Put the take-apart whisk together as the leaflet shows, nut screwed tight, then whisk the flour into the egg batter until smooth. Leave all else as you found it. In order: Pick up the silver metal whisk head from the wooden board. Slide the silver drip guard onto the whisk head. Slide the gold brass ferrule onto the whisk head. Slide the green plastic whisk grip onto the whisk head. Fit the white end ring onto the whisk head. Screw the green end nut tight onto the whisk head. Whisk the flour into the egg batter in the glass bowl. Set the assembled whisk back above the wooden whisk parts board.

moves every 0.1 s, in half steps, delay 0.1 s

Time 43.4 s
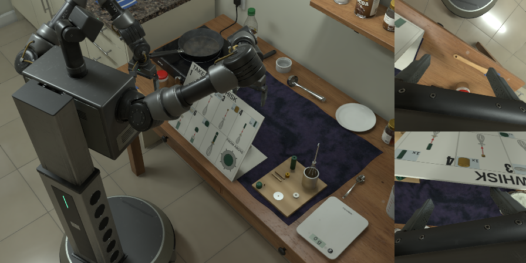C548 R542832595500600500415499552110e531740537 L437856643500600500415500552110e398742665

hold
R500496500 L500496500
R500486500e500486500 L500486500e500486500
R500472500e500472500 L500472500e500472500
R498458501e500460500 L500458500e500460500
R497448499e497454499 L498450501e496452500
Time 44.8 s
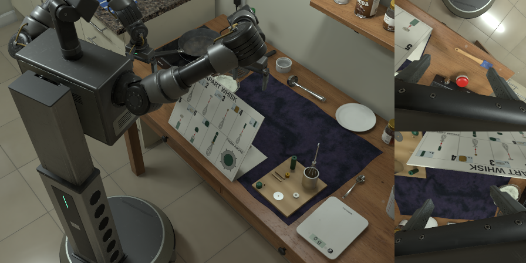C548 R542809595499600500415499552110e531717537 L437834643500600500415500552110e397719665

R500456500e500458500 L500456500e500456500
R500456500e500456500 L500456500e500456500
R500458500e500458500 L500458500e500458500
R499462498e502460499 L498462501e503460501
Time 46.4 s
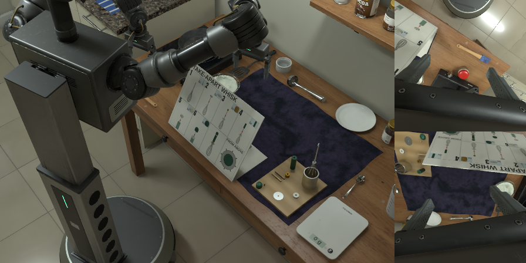C548 R543795589500600500417500556110e530704528 L440820641500600500417500556110e405705665

L502498495 B500500440
R502500495 B500500432
B500500427
L500500500 B500500424
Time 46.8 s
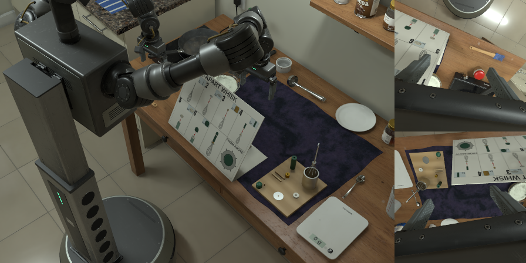C548 R546796559499600500429499570110e521704501 L454820630500600500429500570110e425705659

B500500425
B500500427
B500500436
B500500443
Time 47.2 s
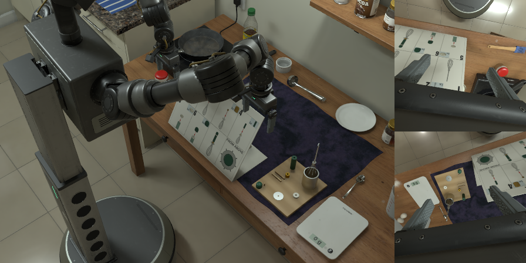C548 R542796524500600501446499584110e505704474 L468820613500600500446500584110e445706649

B500500453
R498498505 L497500503 B500500466
R500498504 B500500481
hold
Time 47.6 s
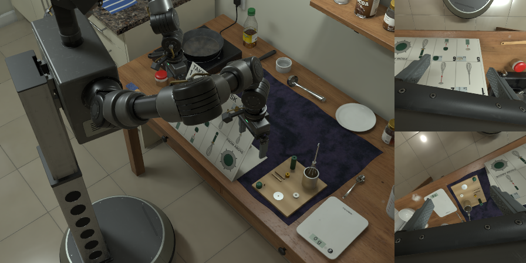C548 R536795505500600501457499590110e496704462 L474820603500600500457500590110e454705642

R501498506 L500500504
hold
hold
hold
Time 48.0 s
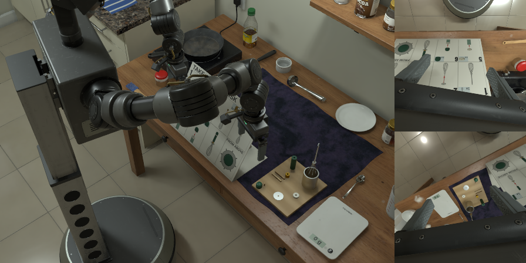C548 R536795505500600501457499590110e496704462 L474820603500600500457500590110e454705643

hold
B500500499
B500500493
B500500484
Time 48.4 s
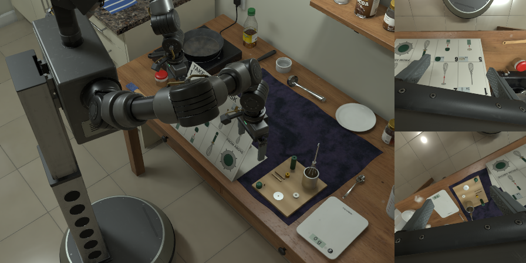C548 R536795505500600501457499590110e496704462 L474820603500600500457500590110e454705643

B500500475
B500500466
R498500495 B500500457
R498500496 B500500449
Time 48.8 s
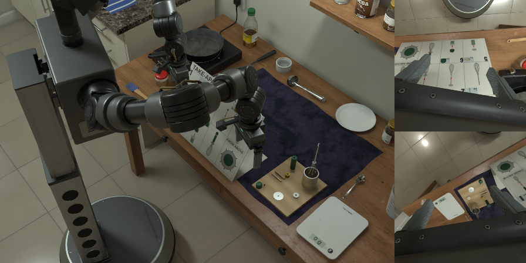C548 R532795496500600500463499593110e489704455 L477820597500600500463500593110e460705638

L499500498 B500500442
B500500436
B500500431
R497500499 B500500426
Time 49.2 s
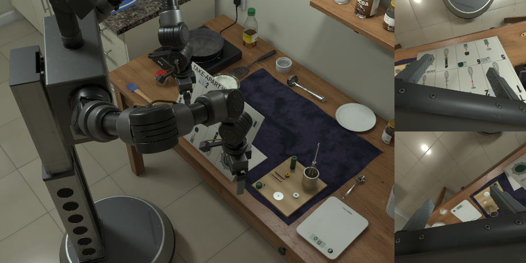C548 R519795472500600501479499598110e470704440 L482820581500600500479500598110e472706625

L499498498 B500500421
R497498499 B500500418
B500500416
B500500416
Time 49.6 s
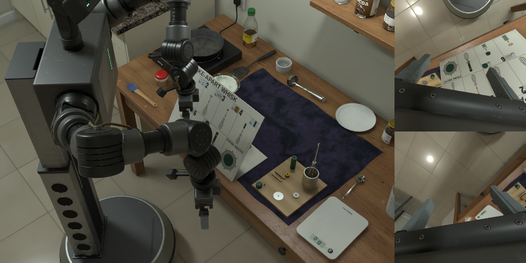C548 R492795441500600501505499600110e431704421 L484820556500600500505500600110e487705598

B500500417
B500500419
B500500420
B500500424
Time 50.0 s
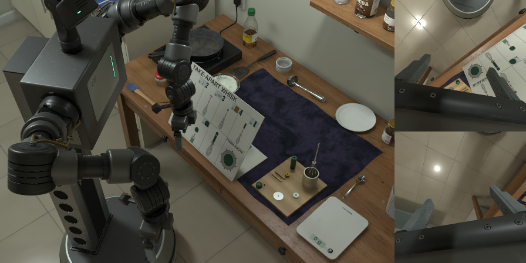C548 R464795421500600501526499596110e405704415 L481820535500600500527500596110e492705579

B500500429
L501500502 B500500434
B500500441
B500500448
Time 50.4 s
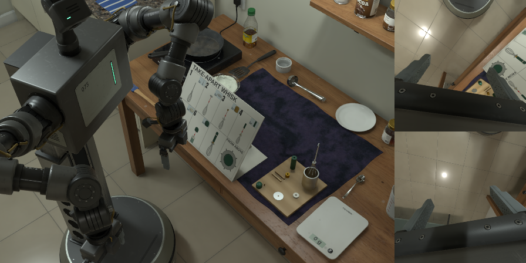C548 R429795407501600501548499588110e368704416 L473820514500600500548500587110e493705552

R503500501 B500500456
R503500501 B500500464
B500500473
L502500504 B500500482
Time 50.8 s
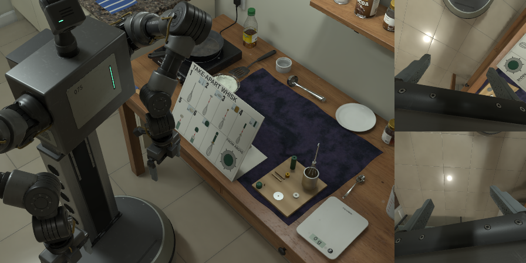C548 R410795403501600501559499581110e352704419 L466820504500600500559500581110e492706540

R505498502 B500500491
L503500503 B503500498
B511500501
B521500501
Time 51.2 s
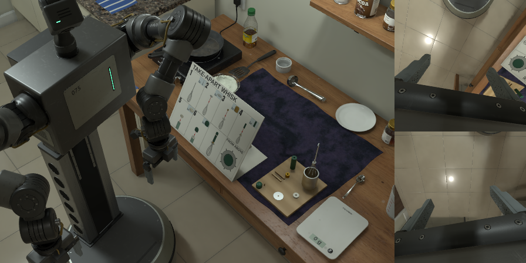C548 R407795403501600500561499579110e352704418 L466820502500600500561500579110e493705537

R505504496 B531500500
B541500501
B550500501
B555500500
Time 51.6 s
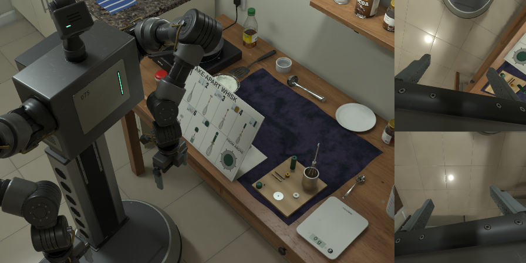C548 R416795395501600500561499579110e360704412 L475820495500600500561500579110e502705531

B561500500
B565500500
B569500500
B569500500
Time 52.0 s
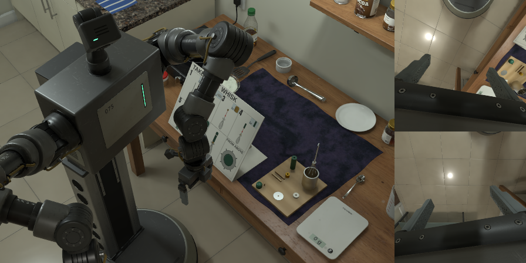C548 R437795380501600500561499579110e381704396 L496820479500600500561500579110e522705515

B569500501
B567500501
B564500500
B559500500
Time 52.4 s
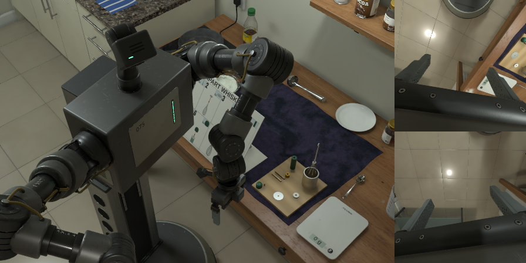C548 R461795361500600501561499580110e404704378 L519820461500600500561500579110e545705498

B553500500
B544500500
B536500500
B526500500
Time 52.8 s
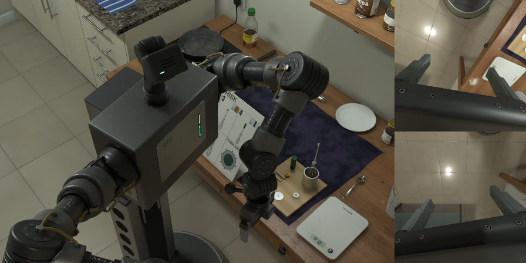C548 R480796347500600501561499580110e422704364 L538820447500600500561500579110e563705484

B516500500
B506500502
B501500509
B499500522
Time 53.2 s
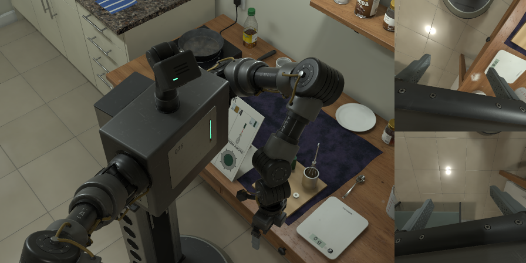C548 R486795343500600501560499580110e430704359 L544820443500600500560500580110e570706480

B499500537
R507500501 L505502502 B500500551
R510500502 B500500561
B500500568
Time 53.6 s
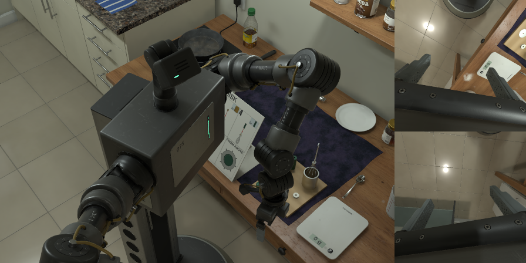C548 R504795347501600501550499586110e450704356 L550820453500600500550500586110e572705495

R502498504 B500500573
L497498503 B500500575
B500500572
B500500566
